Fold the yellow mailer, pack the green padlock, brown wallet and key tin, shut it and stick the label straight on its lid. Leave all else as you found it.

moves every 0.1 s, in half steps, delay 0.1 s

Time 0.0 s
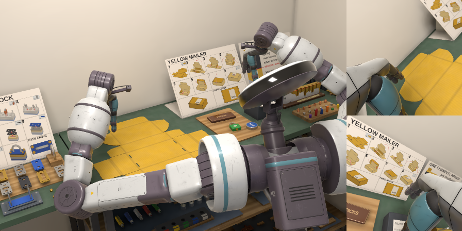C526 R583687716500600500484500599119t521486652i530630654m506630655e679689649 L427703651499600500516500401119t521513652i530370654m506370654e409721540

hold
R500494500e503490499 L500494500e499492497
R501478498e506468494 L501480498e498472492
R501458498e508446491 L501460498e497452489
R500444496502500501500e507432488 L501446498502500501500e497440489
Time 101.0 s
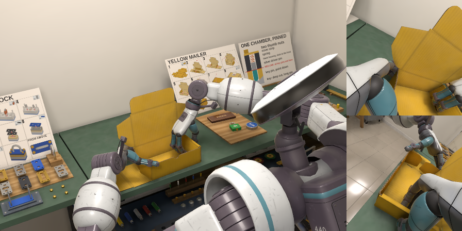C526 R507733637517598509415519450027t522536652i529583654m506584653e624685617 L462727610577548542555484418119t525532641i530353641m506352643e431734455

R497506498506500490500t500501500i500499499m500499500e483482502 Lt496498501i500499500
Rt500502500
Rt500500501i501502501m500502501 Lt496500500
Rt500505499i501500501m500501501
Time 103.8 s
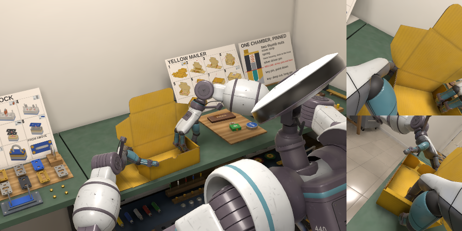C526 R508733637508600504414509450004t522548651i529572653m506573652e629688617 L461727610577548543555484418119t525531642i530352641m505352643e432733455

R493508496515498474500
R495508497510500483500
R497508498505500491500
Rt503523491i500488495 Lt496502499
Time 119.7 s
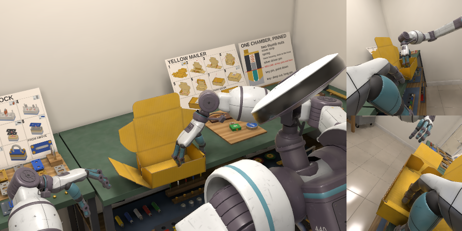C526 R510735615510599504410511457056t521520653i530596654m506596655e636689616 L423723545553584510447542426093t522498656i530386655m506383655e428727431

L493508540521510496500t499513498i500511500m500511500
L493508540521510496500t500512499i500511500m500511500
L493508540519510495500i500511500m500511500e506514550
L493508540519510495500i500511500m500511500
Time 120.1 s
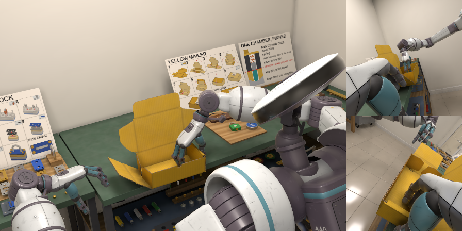C526 R510735615510599504410511457056t521520653i530596654m506596654e636689616 L422723553557580518444554437091t521509653i530399655m506396655e430732442

L492508539519510495500i500511500m500511500
L493508540519512495500i500505500m500506500
Rm500501500 L493508540519512495500i500504500m500505500
L493508540519510495500t500497501m500501500
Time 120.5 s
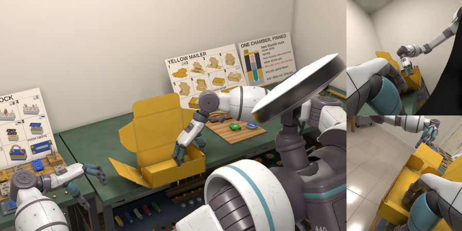C526 R510735615510599504410511457056t521520653i530596654m506596654e636689616 L421724561562575524442564450081t521510653i530410655m506408655e432735452

L493508540519510495500t500488503i500507499m500503499
Ri500504501 L493508540521510496500t500498500i500501500m500502500
L498508540521510496500t500497499i500499500m500502500
L502508540519510495500t500498498
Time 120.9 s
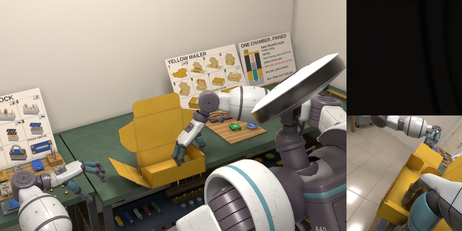C526 R510735615510599504410511457056t521520653i530596654m506597654e636689616 L420725569566568530441573464071t522504655i530414654m506411654e434736464

L509508540514508496500t500493499
L517508539t500491500
L528510536t500490500
L533508531t500489500
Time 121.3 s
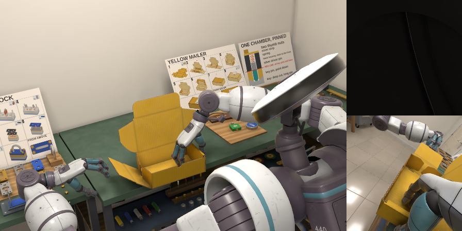C526 R510735615510599503410511457056t521520653i530596655m506597654e636689616 L422727577569564532442577473064t522496653i530412655m506411654e437736474

L526508519t500488500
Lt500488501i500504500m500502500
Ri500507501 L516510512503500495500
Rm500499500
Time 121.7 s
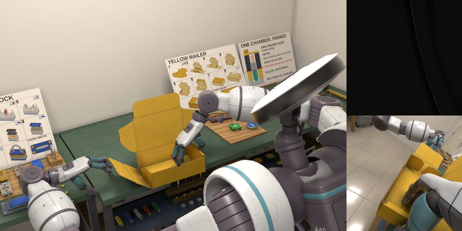C526 R509735615510599504410511457056t521519653i530594655m506597654e636689616 L424726578567567532440574471066t522499653i530414655m506412654e437737475

Li500501499
Ri500507500
Ri500507500
hold
Ri500507501
hold
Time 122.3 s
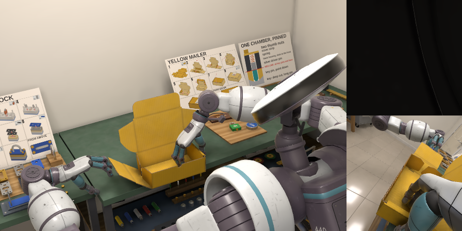C526 R510735615510599504410511457056t521520653i530596655m506596654e636689616 L425726578566567532439574471066t522500653i530416654m506413654e437737475

hold
L501504505
Ri500507500 L492496502
L492490502
L497486501
L500492500t500493499m500501499
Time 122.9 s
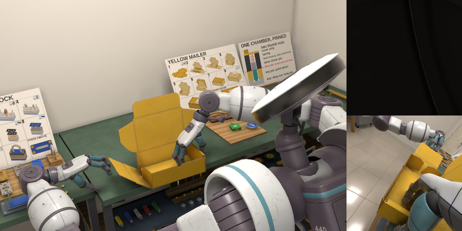C526 R510735616510599503410511457057t521520653i530598654m506596654e637689616 L424725579568565533441576472054t522488654i530416654m506413654e437736476

L500500500t500498499i500496501m500498500
Ri500504501 L513510510t499496500e502504497
Rm500501500 L526516515t499494500
L523514513t500492500
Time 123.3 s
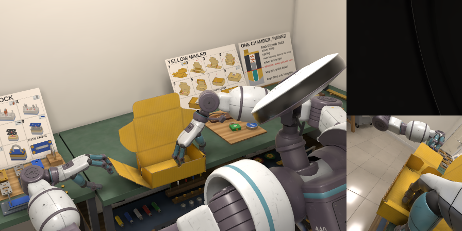C526 R510735615510599504410511457056t521520653i530597654m506596654e636689616 L426725579569564533442577473051t521484653i530413655m506412654e438737476

Ri500505501 Lt500492500
Lt500494500
Lt500497500i500501500m500501500
Lt501488498i500508498m500504499
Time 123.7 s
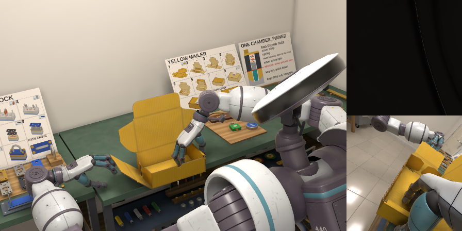C526 R510735615510599503410511457056t521520653i530596655m506597654e636689616 L428726580569564533442577473043t521475653i530412655m506412654e439738475

Lt501480496i500513497m500507498
Lt500501500i500498500m500499500
Lt499507501
Lt499511502i500491502
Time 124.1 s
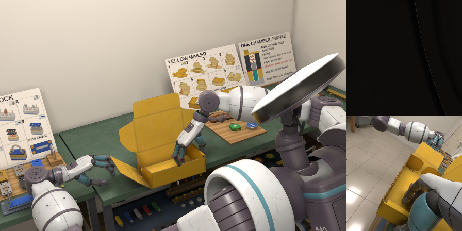C526 R510735615510599503410511457056t521520653i530596655m506597654e636689616 L428726580569564533442577473028t522465652i530418653m506415653e438738475

Ri499505501 Lm500498501
hold
hold
L511490509
Ri500505500 L524474514
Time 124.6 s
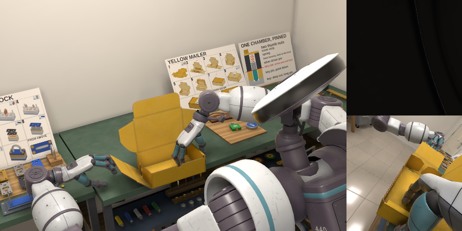C526 R510735615510599503410510457056t521520653i530596655m506597654e636689616 L428726580569564533442577473040t521472653i530412655m506412655e438738475

L541462521
L546458524
L551456527
L551458527
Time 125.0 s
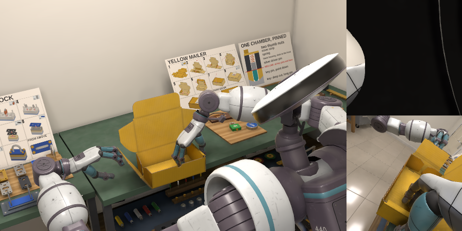C526 R510735615510599503410511457056t521520653i530596655m506597654e636689616 L436718584569565533441576473040t521472653i530412655m506412655e439739477

L558470528
L559482529
L561490530e515514511
L557490530e512512511
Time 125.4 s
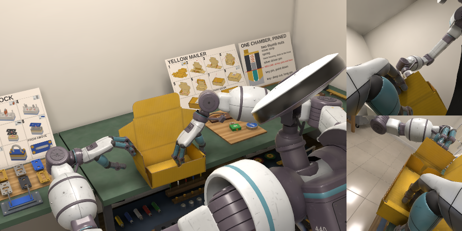C526 R510735615510599503410511457056t521520653i530596655m506597654e636689616 L448712589569565533441576472040t521472653i530412655m506412655e442741480

Re499494502 L537494519
hold
L499502502
hold
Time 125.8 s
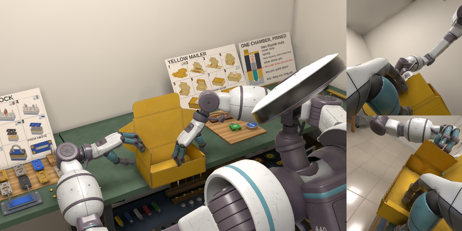C526 R510735615510599503410511457056t521520653i530596655m506597654e636688616 L454711592569565533442576473040t521472653i530413655m506412655e443742481

Li500498500
L508508507
L524518514
L532530516
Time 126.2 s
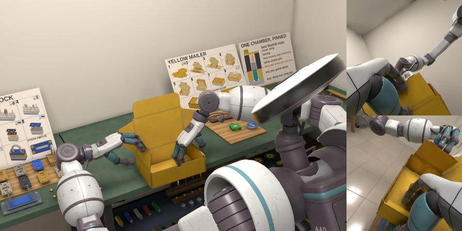C526 R510735615510599503410511457056t521520653i530596654m506597654e636688616 L455712593569564533442577473041t521473653i530412654m506412655e444742481

L527540513
L514544508
L502540504i500501500
L497536501i500501500
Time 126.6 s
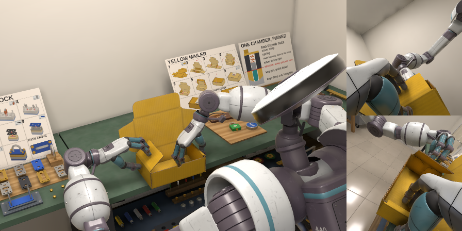C526 R510735615510599503410511457056t521520653i530596654m506597654e636688616 L460719595570564533442577473042t521473653i530411655m506410655e447746481

L497536501
L499538502m500504499
L499534502
L499530502i500501500m500506498
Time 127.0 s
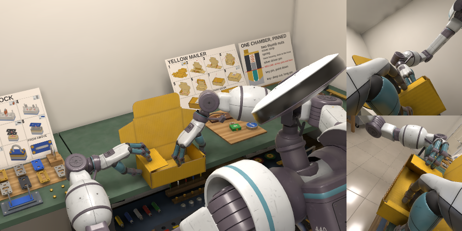C526 R510735615510599503410511457057t521520653i530597654m506597654e636688616 L460725595570564533442577473043t521473653i530410655m506409655e449748480

Ri500504501 L501530503
L502526504495500509500t500497500i500501500m500502499
L504516505489500524500i500503500m500502500
L504506505482500536500t501489498i500509498m500505499
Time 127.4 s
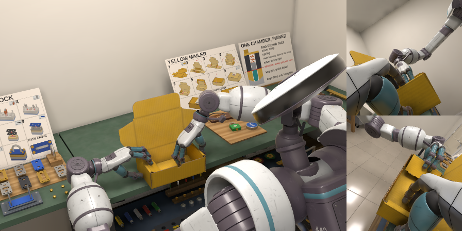C526 R510735615510599504410511457056t521520653i530596655m506597654e636688616 L460729595568566532440575472042t521471653i530409655m506409654e450749480

L504502505480500539500t502480495i500516497m500509498
L506502506479500545500t502481495i500515497e454444504
Ri500504500 L509504508476500553500t502481494i500515496m500508498
L513502510476500553500t501485495m500504499
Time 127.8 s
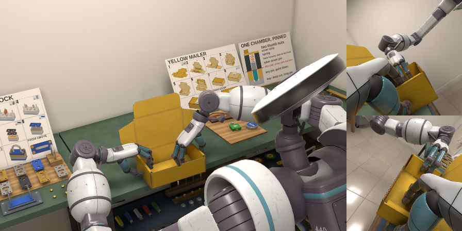C526 R510735615510599503410511457056t521520653i530596655m506597654e636688616 L461730595546586521422550463021t522459650i530419653m506417653e442741480

L514502508479500545500t501485496i500511497m500506499
L512504507483500538500t501488497i500508499m500503500
L511506509485500535500t500491498i500505500
Ri500505501 L513510510482500540500t500495499i500502500m500500501
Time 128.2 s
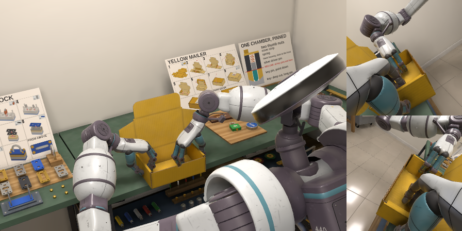C526 R510735615510599504410511457056t521520653i530596654m506597654e636688616 L461730596517598508411519458016t522458651i530423652m506421652e436730485

L516514512478500547500t500499499i500500499m500499500
L517516510477500549500t500498499i500501499m500500499
L515520511480500544500t500497499i500500499m500500499
L509514508486500529500t499504502i500492503m500500503
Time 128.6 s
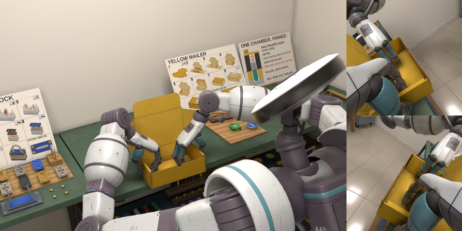C526 R510735615510599504410511457056t521520653i530596655m506597654e636688616 L463732596486599494411485458021t522463651i530422652m506421652e434722493

L506510506492502514500t500498500i500496502m500497502
Lt501485497i499504500m500501501
L499504502500500500500t503473492i499515496m500505498
L497504501503500495500t503471491i499515496m501507497
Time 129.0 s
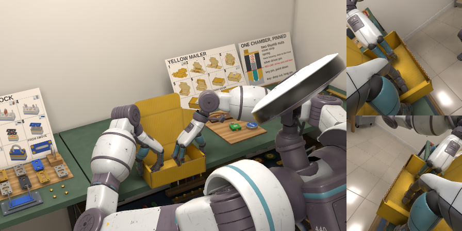C526 R510735615510599503410511457056t521520653i530596655m506597654e636688616 L463733597476596489413474459024t522464653i530420654m506419654e435719497

L497502501505500487500t503472491i500514496m501510497
Ri500506500 L497500501508500482500t503473491i500513496
L497500501510500478500
L497500501510500478500t503477492i500510497m500505499
